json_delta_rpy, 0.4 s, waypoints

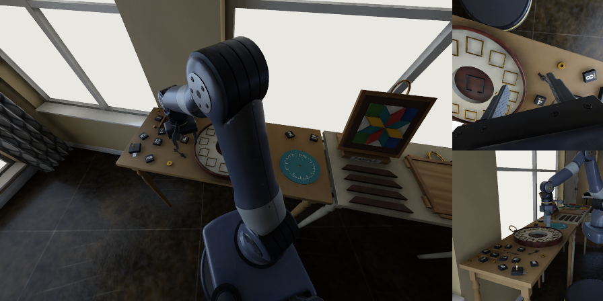R 480 157 176, -1 0 -100, -7 100 0, 69. Base. Camera 10 131 734, 56 -18 -81, -30 -95 0

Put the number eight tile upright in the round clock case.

{"arm": {"position": {"x": 54.5, "y": 113.3, "z": -69.7}, "rotation": {"roll": 0.0, "pitch": -0.1, "yaw": 3.2}, "grip": 0.49}}
